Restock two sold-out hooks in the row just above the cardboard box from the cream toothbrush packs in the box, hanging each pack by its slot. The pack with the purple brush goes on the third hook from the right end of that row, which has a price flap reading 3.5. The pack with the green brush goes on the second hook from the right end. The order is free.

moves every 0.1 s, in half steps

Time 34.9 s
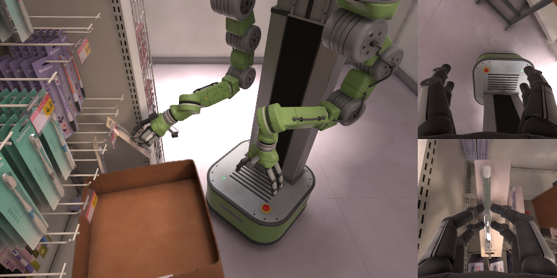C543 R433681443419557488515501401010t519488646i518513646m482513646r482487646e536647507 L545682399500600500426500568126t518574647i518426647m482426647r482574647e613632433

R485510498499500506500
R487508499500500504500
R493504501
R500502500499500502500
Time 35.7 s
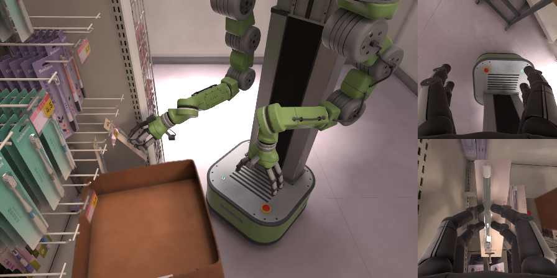C543 R430683442416553488515501401010t519488646i518513646m482513646r482487646e535648506 L545682399500600500426500568126t518574647i518426647m482426647r482574647e613632433

R479508500499500513500
R466512499498500520500
R455518498496500528500
R450520495497500530500
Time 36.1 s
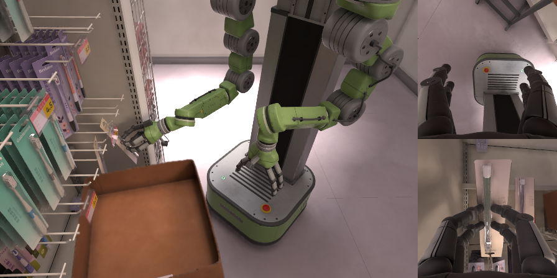C543 R422686442408538487514502401010t519488646i518513646m482513646r482487646e534649504 L545682399500600500426500568126t518574647i518426647m482426647r482574647e613632433

R450518495497500530500
R461512496496500523500
R474508497498500515500
R488504498500500509500
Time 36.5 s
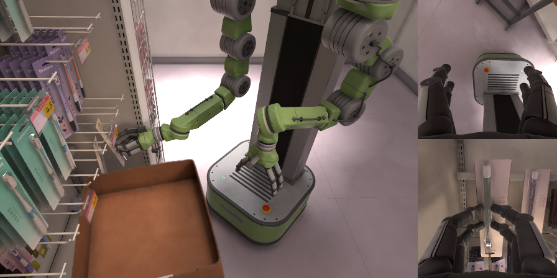C543 R414688441404524487514502401010t519488646i518513646m482513646r482487646e530651498 L545682399500600500426500568126t518574647i518426647m482426647r482574647e613632433

Rt500509496i500489496m500488495
hold
hold
R502498501t500506497i500492497m500490496r500510496
R503498502t500502499i500497499m500497499r500503499
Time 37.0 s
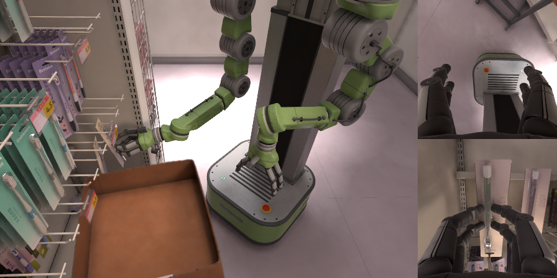C543 R414688441404523487514502401010t519488646i518514646m482513646r482487646e529651498 L545682399500600500426500568126t518574647i518426647m482426647r482574647e613632433

Rt500499500i500501500m500501500r500499500
R504498500t500499500i500501500m500501500r500499500
R508496502t500498500i500502500m500502500r500498500
R514494503t500498500i500502500m500502500r500498500
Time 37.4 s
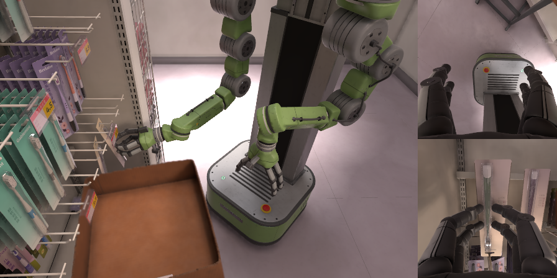C543 R415688441404523487514502401014t519486646i518516646m482515647r482485647e530651499 L545682399500600500426500568126t518574647i518426647m482426647r482574647e613632433

R529490505499500497500t500494500i500505500m500505500r500494500
R544484507t500489500i500511500m500511500r500489500
R560474508499500493500t500484500i500516500m500515500r500484500
R570466510500500488500t500482500i500518500m500518500r500482500
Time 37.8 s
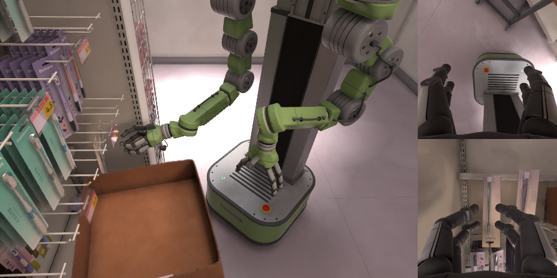C543 R424684442404526487514502401034t519475646i518525647m482525647r482476647e535649506 L545682399500600500426500568126t518574647i518426647m482426647r482574647e613632433

R576460511501500487500t500482500i500519500m500519500r500481500
R578458512501500487500t500482500i500519500m500519500r500481500
R572460511501500487500t500482500i500519500m500519500r500481500
R560466508500500488500t500482500i500519500m500519500r500481500
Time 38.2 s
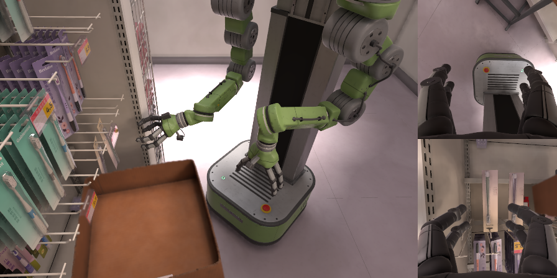C543 R441676445408536487515500401080t519452647i518548647m482547647r482453647e537644519 L545682399500600500426500568126t518574647i518426647m482426647r482574647e613632433

R543476506499500490500t500483500i500519499m500519499r500481499
R528484504499500493500t500482500i500519499m500519499r500481499
Rt500486500i500515499m500515499r500485499
R503498499
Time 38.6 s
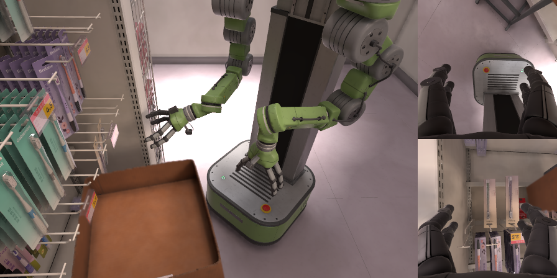C543 R448672446410541486515499401126t519429647i518571646m482570646r482430646e535642524 L545682399500600500426500568126t518574647i518426647m482426647r482574647e613632433

Rt500496500i500503500m500504500r500496500
hold
hold
hold
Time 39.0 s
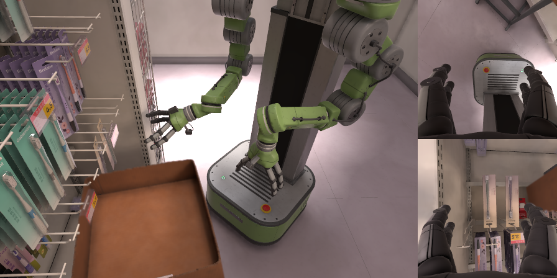C543 R447672446410541486515499401126t519425647i518574646m482574646r482426646e535642524 L545682399500600500426500568126t518574647i518426647m482426647r482574647e613632433

hold
hold
hold
hold
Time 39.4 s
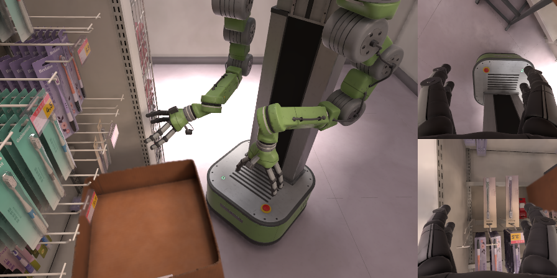C543 R447672446410541486515499401126t519425647i518574646m482574646r482426646e535642524 L545682399500600500426500568126t518574647i518426647m482426647r482574647e613632433

hold
hold
hold
hold
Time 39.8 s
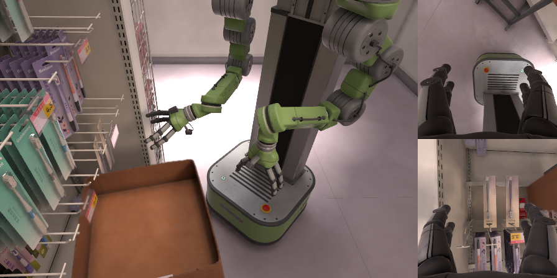C543 R447672446410541486515499401126t519425647i518574646m482574646r482426646e535642524 L545682399500600500426500568126t518574647i518426647m482426647r482574647e613632433

hold
hold
hold
hold
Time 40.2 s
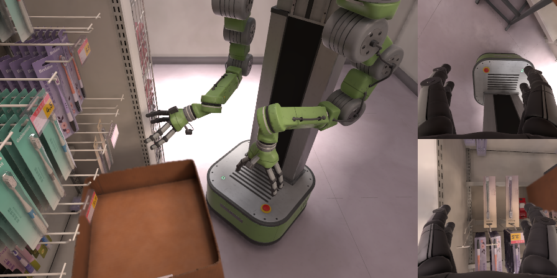C543 R447672446410541486515499401126t519425647i518574646m482574646r482426646e535642524 L545682399500600500426500568126t518574647i518426647m482426647r482574647e613632433

hold
hold
hold
hold
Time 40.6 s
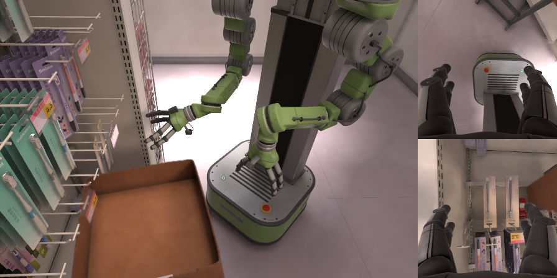C543 R447672446410541486515499401126t519425647i518574646m482574646r482426646e535642524 L545682399500600500426500568126t518574647i518426647m482426647r482574647e613632433

hold
hold
hold
hold
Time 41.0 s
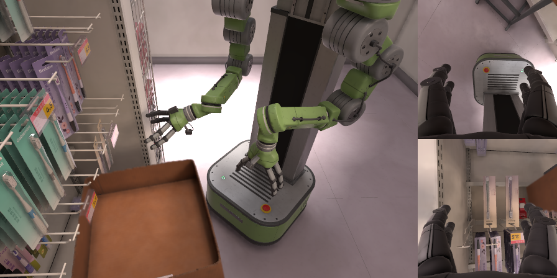C543 R447672446410541486515499401126t519425647i518574646m482574646r482426646e535642524 L545682399500600500426500568126t518574647i518426647m482426647r482574647e613632433

done
